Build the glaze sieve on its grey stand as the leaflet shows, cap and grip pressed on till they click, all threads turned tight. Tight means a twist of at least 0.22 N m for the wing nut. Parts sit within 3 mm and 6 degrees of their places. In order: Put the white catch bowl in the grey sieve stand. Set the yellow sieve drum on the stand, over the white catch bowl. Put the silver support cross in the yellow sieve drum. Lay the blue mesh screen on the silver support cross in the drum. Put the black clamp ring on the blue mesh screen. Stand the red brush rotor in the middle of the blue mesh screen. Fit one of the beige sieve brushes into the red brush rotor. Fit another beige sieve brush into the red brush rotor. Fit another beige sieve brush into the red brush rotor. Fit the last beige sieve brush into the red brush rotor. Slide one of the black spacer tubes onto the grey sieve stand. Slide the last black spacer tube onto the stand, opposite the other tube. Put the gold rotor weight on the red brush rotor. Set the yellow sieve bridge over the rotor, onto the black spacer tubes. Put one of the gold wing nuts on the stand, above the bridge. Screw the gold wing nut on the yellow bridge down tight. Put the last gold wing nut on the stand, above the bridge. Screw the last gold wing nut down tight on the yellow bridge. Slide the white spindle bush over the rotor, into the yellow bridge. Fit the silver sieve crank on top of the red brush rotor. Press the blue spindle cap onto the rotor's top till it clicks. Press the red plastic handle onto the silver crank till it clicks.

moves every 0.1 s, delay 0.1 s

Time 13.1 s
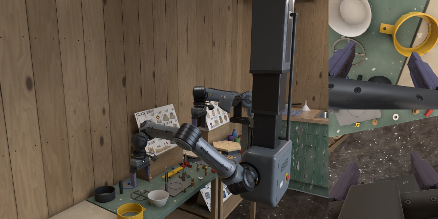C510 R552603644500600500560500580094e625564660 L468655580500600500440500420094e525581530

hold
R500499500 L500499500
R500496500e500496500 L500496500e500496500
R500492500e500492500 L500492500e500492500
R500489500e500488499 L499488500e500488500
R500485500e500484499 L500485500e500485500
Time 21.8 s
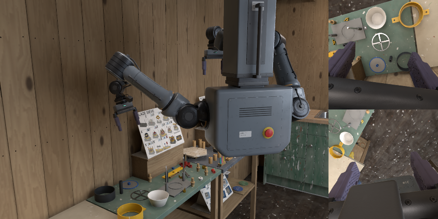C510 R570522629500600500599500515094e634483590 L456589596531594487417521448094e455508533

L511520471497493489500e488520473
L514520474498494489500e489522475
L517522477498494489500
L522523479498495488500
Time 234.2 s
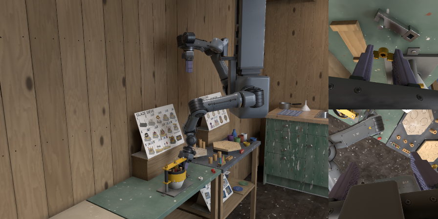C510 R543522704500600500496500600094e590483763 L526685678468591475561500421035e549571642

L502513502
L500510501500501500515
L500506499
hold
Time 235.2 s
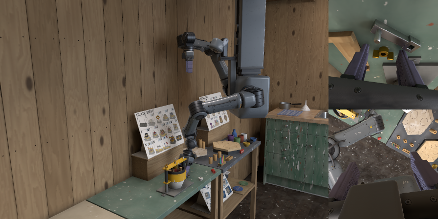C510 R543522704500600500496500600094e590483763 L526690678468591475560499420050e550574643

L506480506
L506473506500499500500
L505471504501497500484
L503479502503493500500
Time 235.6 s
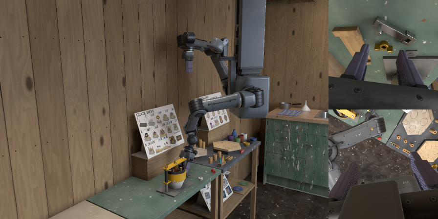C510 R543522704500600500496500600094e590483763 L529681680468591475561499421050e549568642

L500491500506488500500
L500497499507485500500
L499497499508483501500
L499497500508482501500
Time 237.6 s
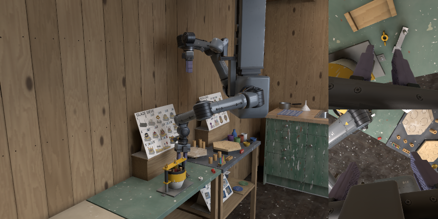C510 R543522704500600500496500600094e590483763 L527669678495600496590506542034e554571618

L499500499503483497500
L499514499502488498500
L500528499501493499500
L501531500
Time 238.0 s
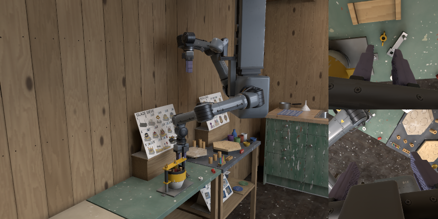C510 R543522704500600500496500600094e590483763 L527673678500600499579501561034e555576618

L500525500
L499514500
hold
L500500500
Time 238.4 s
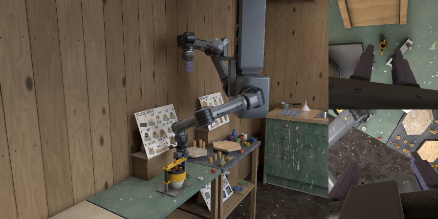C510 R543522704500600500496500600094e590483763 L527682678500600500578501562034e556580620

hold
L500502500
L500510500
L501518500501500499500
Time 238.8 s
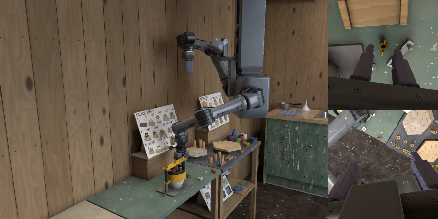C510 R543522704500600500496500600094e590483763 L526684678500600500578501562034e556581620

L501522500
L499520500
L500512500
hold
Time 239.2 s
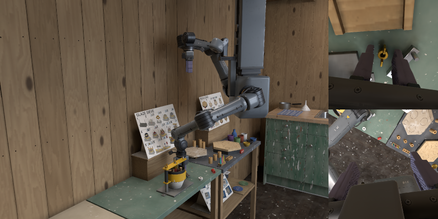C510 R543522704500600500496500600094e590483763 L527692678501600500578499562034e556585622

L500500500
L500500500500499500466
hold
hold
hold
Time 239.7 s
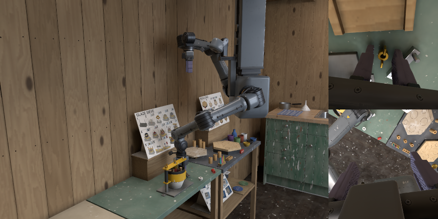C510 R543522704500600500496500600094e590483763 L527692678500600500578499563034e557585622

hold
hold
hold
hold
L500490500
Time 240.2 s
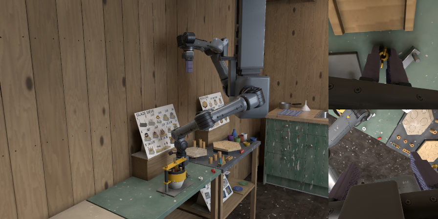C510 R543522704500600500496500600094e590483763 L527692678500600500578499563017e557585622

L500477500
L499463500
L499452500
L500446498500499500500e497466488
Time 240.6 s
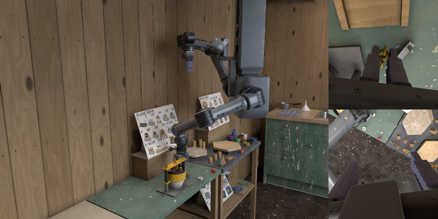C510 R543522704500600500496500600094e590483763 L527680678500600501578500563017e556577618

L500446496500497500500e496456491
L501447492499492500500e497449492
L502449488500487499500e503447490
L503457485500484499500e507452488
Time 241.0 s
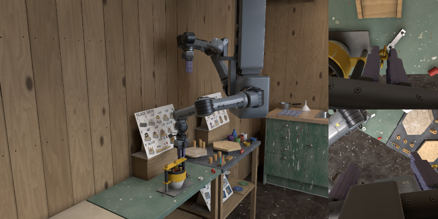C510 R543522704500600500496500600094e590483764 L527656676499600500572500569017e555556613

L502468483500482499500e509468487
L503481483500482499500e509483487
L503490482500482500500e509485489
L502495482500481500500e509489488
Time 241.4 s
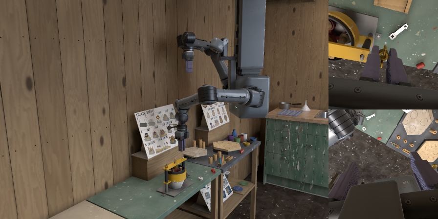C510 R543522704500600500496500600094e590482763 L528644668500600500551500586017e559545607

L502496482500481500500
L502497482500481500500
L502499484500482500500
L502503487500486500500
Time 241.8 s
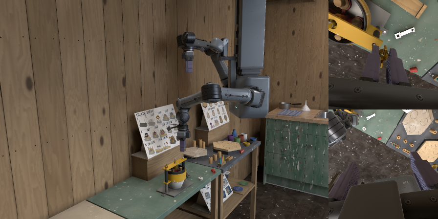C510 R543522704500600500496500600094e590482763 L529642660500600500524500597017e563545601

L502505491500491500500
L501503495
L500501499500499500500
hold
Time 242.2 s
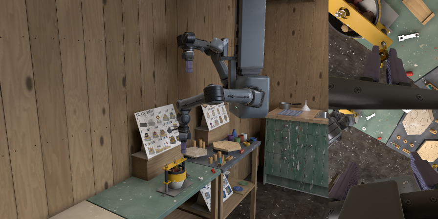C510 R543522704500600500496500600094e590482763 L529643657500600501513500599017e564546598

hold
L499505500500499500500
L498510500
L499512500
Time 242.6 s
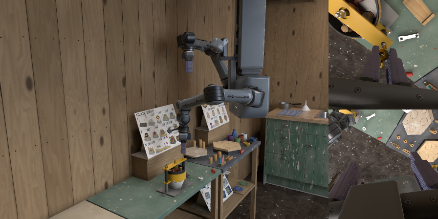C510 R543522704500600500496500600094e590482763 L529645657500600500512500599017e564548599

L500512500
L500510500
L500507500
L500504500
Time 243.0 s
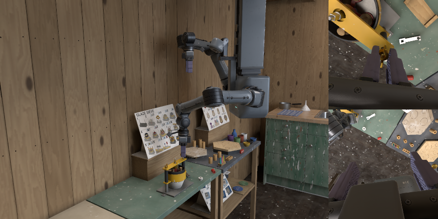C510 R543522704500600500496500600094e590482763 L529650657500600500512500599017e563550600

hold
hold
hold
L500501500
L500503500
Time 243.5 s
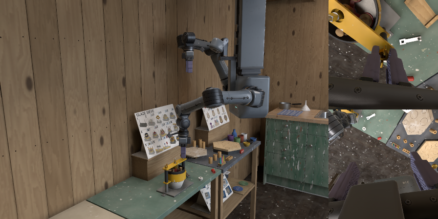C510 R543522704500600500496500600094e590482763 L529650657500600500512500599017e563550600

L500503500
hold
hold
L500501500500523500500
L500501500500546500500e498490505
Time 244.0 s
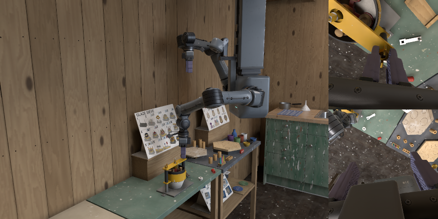C510 R543522704500600500496500600094e590482763 L529651657500600501516499599017e563550600

L500501500500553500500
L500501500500554500500
L500501500500554501500
L500501500500554501500e498487507
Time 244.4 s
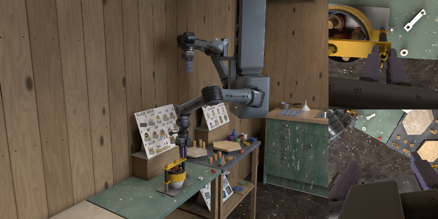C510 R543522704500600500496500600094e590483763 L529651657500600501582500557017e562546602

L500501500500554500500
L500501500500554500500
L500501500500554501500e499497503
L500501500500551501523e500501500
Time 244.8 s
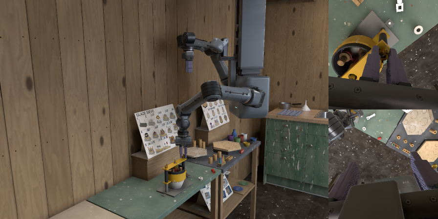C510 R543522704500600500496500600094e590483763 L529651657500600501597500478017e562541604

L500501500500531500500
L500501500500511500500
hold
hold
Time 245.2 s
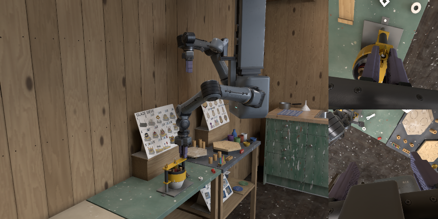C510 R543522704500600500496500600094e590483763 L529651657500600500581500442024e562541604

hold
hold
hold
L492494496500493500500
L484490491499486500500
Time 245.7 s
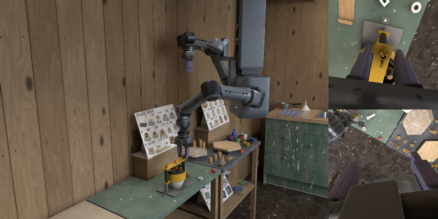C510 R543522704500600500496500600094e590483763 L529651657500600500582500443040e562541604

L481492490499483500500
L482498492500483500500
L484500500500484501500
L487500509500484501500
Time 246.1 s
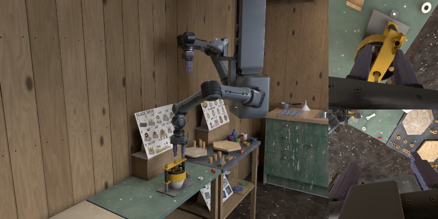C510 R543522704500600500496500600094e590483763 L521649653500600500594500466040e561542605

L494500520500484500500
L502500525500484500500
L508500523501484501500
L512500511500484500500
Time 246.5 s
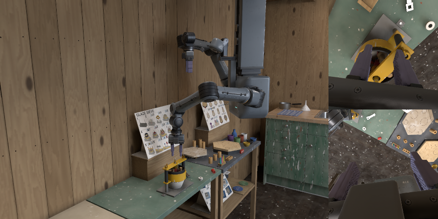C510 R543522704500600500496500600094e590483763 L519649662500600500599500490040e558544609

L515500499500484500500
L516501490500484500500
L515501478500484499500
L511501469500484499500
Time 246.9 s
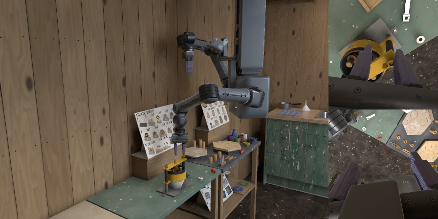C510 R543522704500600500496500600094e590483763 L525649660499600500599501514039e561546603

L505501467499484499500
L495501477500484500500
L488500490500484500500
L484500497500484500500
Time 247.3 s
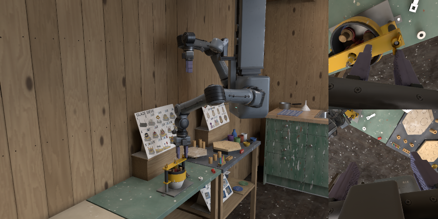C510 R543522704500600500496500600094e590483763 L525649649500600500592500539040e565547597

L481500510500484500500
L484500519500484500500
L491499522500484501500e489501516
L501500517500484501500e494500509
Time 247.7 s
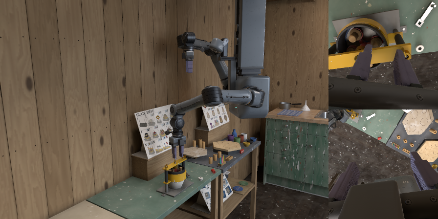C510 R543522704500600500496500600094e590483763 L519649654500600500580500560040e561549603

L511500510500484500500
L519501504500484500500
L526501494501484500500
L529501484501484499500
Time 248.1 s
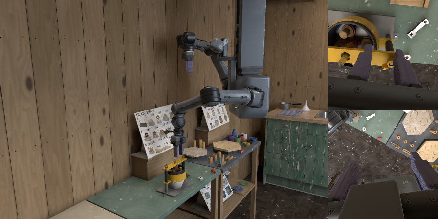C510 R543522704500600500496500600094e590483763 L524649657499600500563501578039e563550600

L524501478500484499500
L512501480500484500500
L499500484500484500500
L490500487499484499500
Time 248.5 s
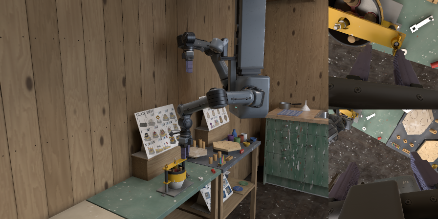C510 R543522704500600500496500600094e590483763 L532649649499600500542500591040e569551592

L480500495499484500500
L475500504500484500500
L478499510500484501500
L488500514500484500500
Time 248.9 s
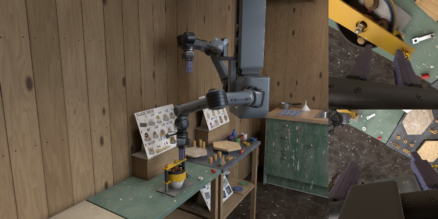C510 R543522704500600500496500600094e590483763 L523649648500600500518500598040e565552596

L502501515500484500500
L511500515500484501500e498499503
L523500513500484501500e502492498
L531500508501484500500e506492494
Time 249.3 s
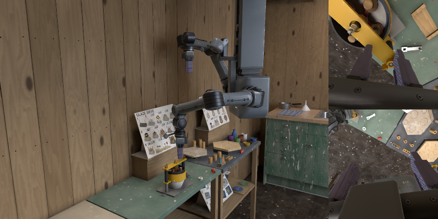C510 R543522704500600500496500600094e590483763 L525649654500600499493501600039e564552598

L531501500501484499500
L522501493500484500500
L511500488500484500500
L502500483500484499500
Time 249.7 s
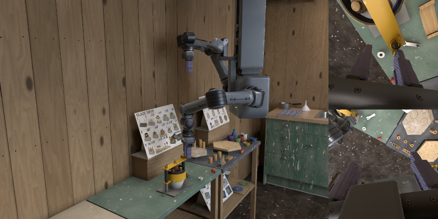C510 R543522704500600500496500600094e590483763 L536649653499600500469500595040e568552593

L489500481500484499500
L480500484500484499500
L477500492499483500500
L483500503499484500500
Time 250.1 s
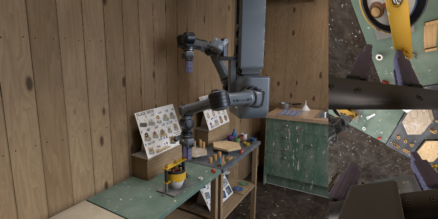C510 R543522704500600500496500600094e590483763 L531649647500600500446500584040e569553592

L491500513500484501500
L498500519500484501500
L508500525500484501500e491501511
L515501526500485500500e492500509
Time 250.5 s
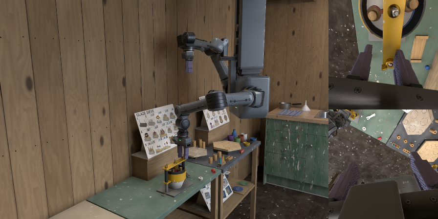C510 R543522704500600500496500600094e590483763 L528650652500600499427500568039e565554596

L506506515501491500500
L491510500
L490506496
L496502499
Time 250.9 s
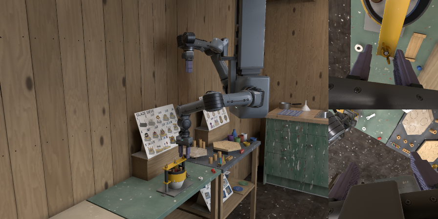C510 R543522704500600500496500600094e590482763 L529652657500600500420500560040e563555599

hold
hold
L500500500500500500460
hold
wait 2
